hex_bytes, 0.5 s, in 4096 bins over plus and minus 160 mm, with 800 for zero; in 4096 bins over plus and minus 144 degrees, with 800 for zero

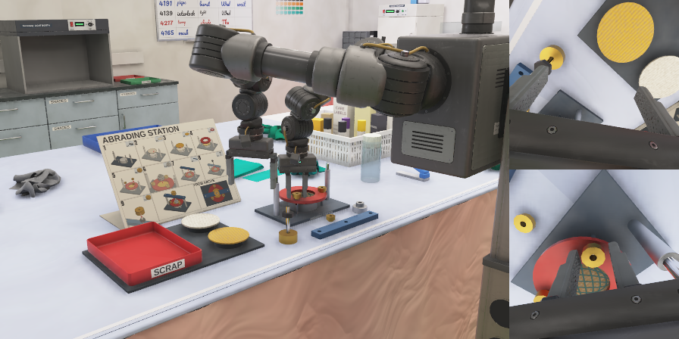R 120 520 1542, 0 100 0, -100 0 -9, 37. L -14 425 1361, 0 100 0, -93 0 37, 110. Base. Camera 596, 0 28 96, 100 2 0

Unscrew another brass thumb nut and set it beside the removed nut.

8007FD8048017FFB6AAAC800800800800800800000800800800
